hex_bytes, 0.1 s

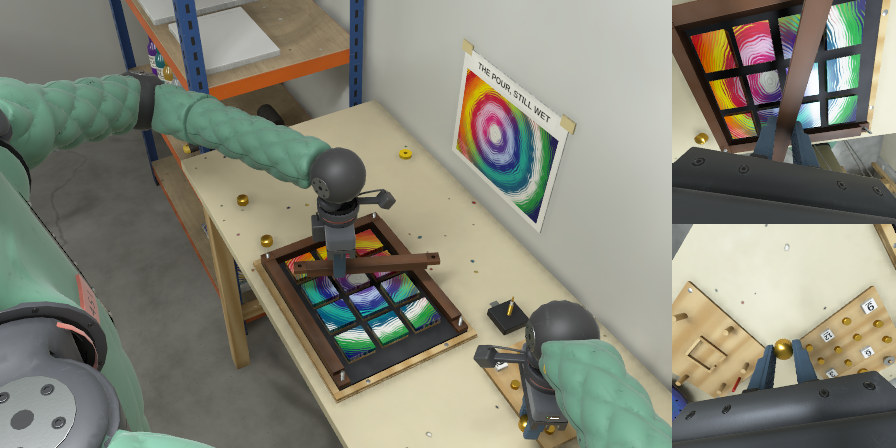R 276 918 525, -1 100 0, 4 0 100, 24. L -2 919 837, 0 100 0, 9 0 -100, 21. Base. Camera 1029, -1 70 72, 100 1 0

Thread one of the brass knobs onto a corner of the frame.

8008008007FA804800FF985395280880B810739FF3800800800
